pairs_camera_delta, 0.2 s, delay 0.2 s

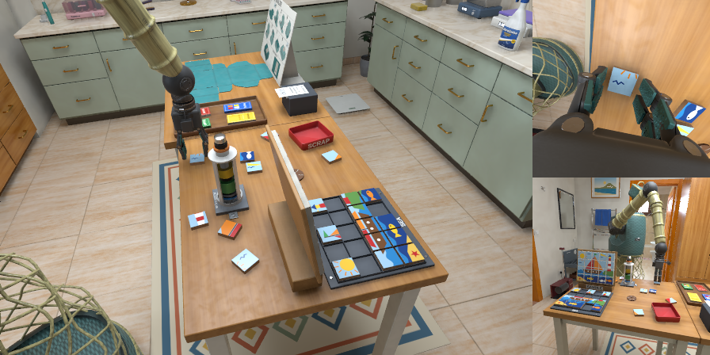R -227 -88 1088, 5 77 63, 99 -14 8, 55. Base. Camera 653, -6 -77 -63

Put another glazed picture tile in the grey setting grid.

position x=+3 y=+6 z=+9 | base forward=+0 left=+0 turn_left=+0.0
